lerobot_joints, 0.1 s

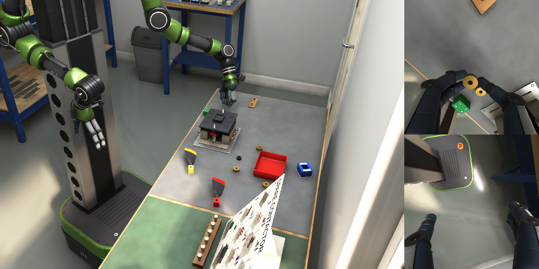R joints -7 -31 106 6 -112 11, 175 -200 889, 4 -1 -100, 100 -5 4, 126, tips 0 -75 146, 12 74 147, -12 74 147. L joints 49 3 62 42 -62 85, 367 457 804, -4 2 -100, 89 -45 -4, 18, tips 0 18 145, 12 -16 146, -12 -17 146. Torso joints 841. Base. Camera 1186 -874 1732, -48 66 -58, 80 60 2
{"right_j1.pos": -7.1, "right_j2.pos": -31.3, "right_j3.pos": 105.8, "right_j4.pos": 6.0, "right_j5.pos": -111.5, "right_j6.pos": 10.6, "right_grip.pos": 100, "right_thumb_x.pos": 0.0, "right_thumb_y.pos": -74.9, "right_thumb_z.pos": 145.6, "right_index_x.pos": 11.5, "right_index_y.pos": 73.7, "right_index_z.pos": 146.7, "right_middle_x.pos": -11.5, "right_middle_y.pos": 73.7, "right_middle_z.pos": 146.7, "left_j1.pos": 48.6, "left_j2.pos": 3.0, "left_j3.pos": 61.9, "left_j4.pos": 42.0, "left_j5.pos": -61.9, "left_j6.pos": 84.9, "left_grip.pos": 14, "left_thumb_x.pos": 0.0, "left_thumb_y.pos": 17.9, "left_thumb_z.pos": 144.6, "left_index_x.pos": 11.5, "left_index_y.pos": -16.4, "left_index_z.pos": 146.5, "left_middle_x.pos": -11.5, "left_middle_y.pos": -17.3, "left_middle_z.pos": 146.1, "t1.pos": 840.5, "forward.pos": 0.0, "left.pos": 0.0, "turn_left.pos": 0.0}

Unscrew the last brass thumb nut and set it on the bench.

{"right_j1.pos": -7.0, "right_j2.pos": -31.3, "right_j3.pos": 105.8, "right_j4.pos": 5.9, "right_j5.pos": -111.5, "right_j6.pos": 10.6, "right_grip.pos": 100, "right_thumb_x.pos": 0.0, "right_thumb_y.pos": -74.8, "right_thumb_z.pos": 145.6, "right_index_x.pos": 11.5, "right_index_y.pos": 73.6, "right_index_z.pos": 146.8, "right_middle_x.pos": -11.5, "right_middle_y.pos": 73.6, "right_middle_z.pos": 146.8, "left_j1.pos": 49.6, "left_j2.pos": 7.1, "left_j3.pos": 51.0, "left_j4.pos": 44.2, "left_j5.pos": -57.5, "left_j6.pos": 78.5, "left_grip.pos": 2, "left_thumb_x.pos": 0.0, "left_thumb_y.pos": 7.4, "left_thumb_z.pos": 140.7, "left_index_x.pos": 11.5, "left_index_y.pos": -8.6, "left_index_z.pos": 144.1, "left_middle_x.pos": -11.5, "left_middle_y.pos": -7.2, "left_middle_z.pos": 142.9, "t1.pos": 840.6, "forward.pos": 0.1, "left.pos": 0.0, "turn_left.pos": 0.0}
